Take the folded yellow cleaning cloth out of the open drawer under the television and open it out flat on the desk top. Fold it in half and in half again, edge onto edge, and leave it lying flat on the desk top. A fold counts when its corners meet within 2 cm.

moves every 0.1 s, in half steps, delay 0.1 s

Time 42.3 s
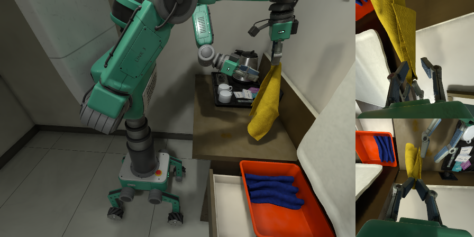C540 R588562402521598499525496597005e496511373 L580581413590524463538500592031e511512494

L534496479
L531498483
L523498489
L516502493500498500500
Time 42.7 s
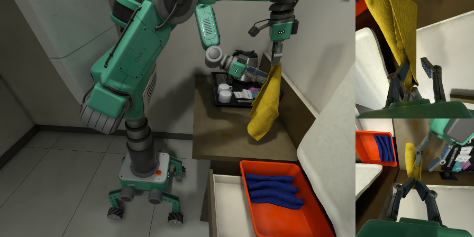C540 R588562401521598499525496597005e496511373 L587582409590524463538500592031e514514490

L508516500501496502500
L505532503501494502500
L503546507501492502500
L503552507501490502500
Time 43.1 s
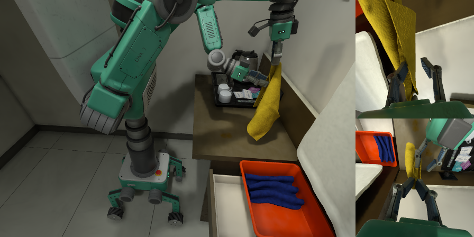C540 R588562402521598499525496597005e496511373 L589587409590526466535500594031e516516488

L500554508501490502500e529532480
L498550510501492504500
L495552511501492504500
R496498499 L493552511501490502500
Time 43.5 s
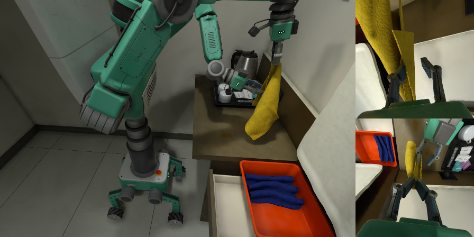C540 R588562401521598499525496597005e496511373 L590598411592528472529500596031e521522484

L492552508501490502500
L492548508501492502500
L492536508501494502500
L494522507500496502500
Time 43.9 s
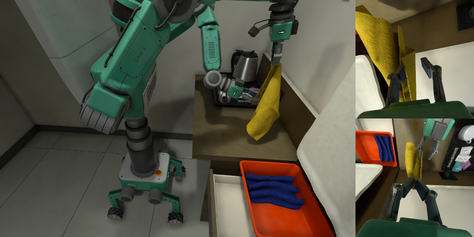C540 R588562401521598499525496597005e496511373 L589609413593530478523499597031e524528479

L495510503
hold
hold
hold
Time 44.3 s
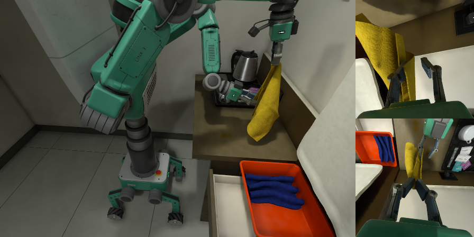C540 R588562401521598499525496597005e496511373 L588612414593531479522500598031e525529478

hold
hold
hold
hold
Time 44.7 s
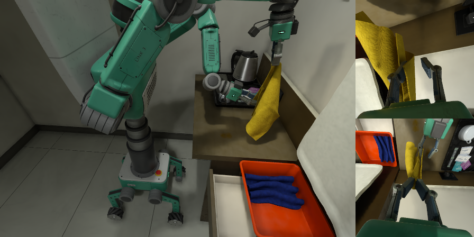C540 R588562401521598499525496597005e496511373 L588612414593531479522500598031e525529478

hold
hold
hold
hold
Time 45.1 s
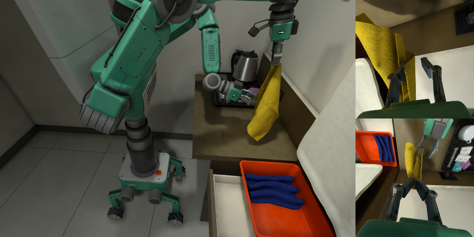C540 R588562401521598499525496597005e496511373 L588612414593531479522500598031e525529478

hold
hold
hold
hold
